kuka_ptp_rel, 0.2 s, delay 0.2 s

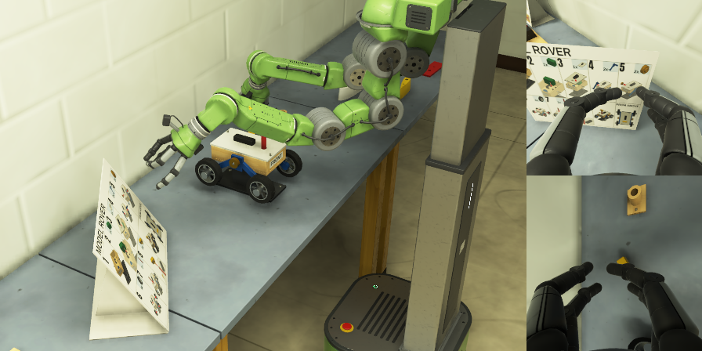R joints -32 15 48 39 8 -115 -111, 612 -16 134, 36 -37 -86, -92 -2 -38, 19, tips 18 -37 147, 18 -2 139, -18 28 147, -18 -28 147. L joints 50 -6 71 54 31 -83 106, 502 660 278, 57 51 -65, 66 -75 0, 19, tips 18 38 146, 18 2 139, -18 -61 146, -18 61 147. Torso joints 742. Base. Camera -595 1952 1293, 43 -73 -53, -86 -51 0

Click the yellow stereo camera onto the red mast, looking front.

R: PTP_REL {A1 0.20, A2 4.68, A3 -5.47, A4 -3.85, A5 -3.22, A6 2.84, A7 -11.55}
R: GRIP(18.2)
L: PTP_REL {A1 0.04, A2 -0.07, A3 0.04, A4 0.07, A5 0.05, A6 -0.04, A7 -0.01}
L: GRIP(19.6)
